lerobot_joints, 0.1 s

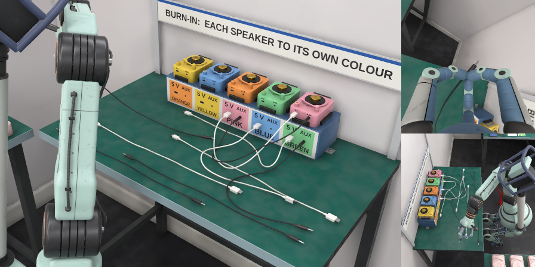R joints -52 1 91 -2 36 49, 404 461 210, 34 61 -71, 93 -14 33, 1, tips 0 -10 132, 6 3 130, -8 5 132. Torso joints 11. Base. Camera -481 -704 828, 67 50 -54, 60 -80 1
{"j1.pos": -52.0, "j2.pos": 0.6, "j3.pos": 90.7, "j4.pos": -2.1, "j5.pos": 35.9, "j6.pos": 49.4, "grip.pos": 1, "thumb_x.pos": 0.0, "thumb_y.pos": -9.6, "thumb_z.pos": 132.2, "index_x.pos": 5.5, "index_y.pos": 2.9, "index_z.pos": 130.2, "middle_x.pos": -7.7, "middle_y.pos": 5.3, "middle_z.pos": 132.3, "t1.pos": 11.4, "forward.pos": 0.0, "left.pos": 0.0, "turn_left.pos": 0.0}

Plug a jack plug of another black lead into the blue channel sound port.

{"j1.pos": -57.5, "j2.pos": -5.1, "j3.pos": 98.9, "j4.pos": -18.5, "j5.pos": 33.2, "j6.pos": 71.7, "grip.pos": 0, "thumb_x.pos": 0.0, "thumb_y.pos": -5.0, "thumb_z.pos": 128.6, "index_x.pos": 2.1, "index_y.pos": 0.6, "index_z.pos": 127.4, "middle_x.pos": -0.8, "middle_y.pos": 0.3, "middle_z.pos": 127.0, "t1.pos": 11.4, "forward.pos": -0.1, "left.pos": 0.0, "turn_left.pos": 0.0}
